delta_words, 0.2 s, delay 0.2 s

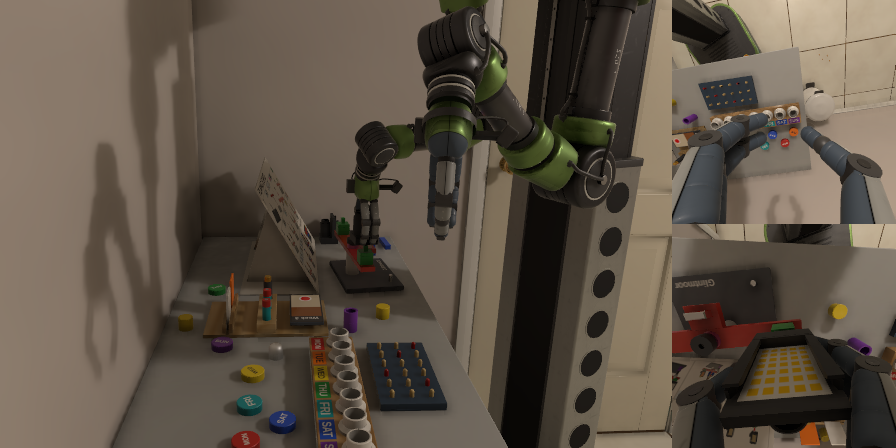R 76 418 1348, 0 100 -2, 21 -1 -98, 52, tips 0 -34 145, 12 35 146, -12 35 146. L 143 212 749, 0 100 0, -17 0 -98, 36, tips 0 27 146, 12 -26 147, -12 -26 147. Base. Camera 578, 1 28 96, 100 -2 0

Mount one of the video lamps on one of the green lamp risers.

R down 10 tipaway 0 close 15t500525493i500476494m500476494 L right 0 close 1t500499500i500500500m500500500 B500500500
